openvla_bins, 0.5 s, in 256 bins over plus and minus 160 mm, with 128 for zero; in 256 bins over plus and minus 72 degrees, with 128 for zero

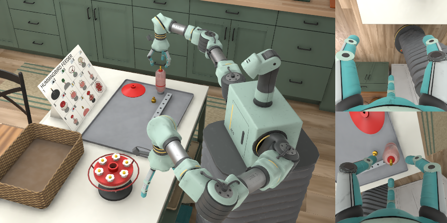R -39 -268 2174, -1 78 63, 96 -16 22, 73, tips 0 -45 147, 38 22 147, -39 22 147. L -19 237 1361, -1 78 63, -23 -61 76, 142, tips 0 82 147, 71 -41 147, -71 -41 147. Base. Camera 1362, 1 -78 -63

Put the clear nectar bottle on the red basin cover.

128 144 141 128 128 128 131 128 128 128 128 128 128 128 128 128 128 128 128 128 128 128 255 128 128 128 128 128 128 128 128 128 128 128 128
